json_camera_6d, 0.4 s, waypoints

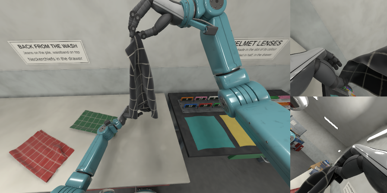R -25 -170 281, -73 60 32, -65 -45 -61, 0, tips 14 45 122, 17 57 125, 3 53 124. L -28 77 584, 97 -19 -13, 3 67 -74, 38, tips 15 -20 124, 21 -74 126, 4 -73 125. Base. Head 0 42. Camera 1501, 0 -74 -67
{"right": {"position": [-0.025, -0.170, 0.281], "rotation": [0.224, 0.656, -0.720, -0.645, -0.454, -0.614], "gripper": 0.000, "thumb": [0.014, 0.045, 0.122], "index": [0.017, 0.057, 0.125], "middle": [0.003, 0.053, 0.124]}, "left": {"position": [-0.028, 0.077, 0.584], "rotation": [-0.227, -0.719, -0.657, 0.026, 0.670, -0.742], "gripper": 0.038, "thumb": [0.015, -0.020, 0.124], "index": [0.021, -0.074, 0.126], "middle": [0.004, -0.073, 0.125]}, "base": [0.000, 0.000, 0.000], "head": [0.000, 0.736]}

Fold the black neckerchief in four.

{"right": {"position": [-0.026, -0.170, 0.281], "rotation": [0.225, 0.656, -0.720, -0.645, -0.453, -0.615], "gripper": 0.000, "thumb": [0.019, 0.066, 0.111], "index": [0.019, 0.037, 0.116], "middle": [0.005, 0.048, 0.121]}, "left": {"position": [-0.022, 0.076, 0.583], "rotation": [-0.225, -0.719, -0.658, 0.029, 0.670, -0.742], "gripper": 0.038, "thumb": [0.015, -0.020, 0.124], "index": [0.021, -0.074, 0.126], "middle": [0.004, -0.073, 0.125]}, "base": [0.000, 0.000, 0.000], "head": [0.000, 0.738]}
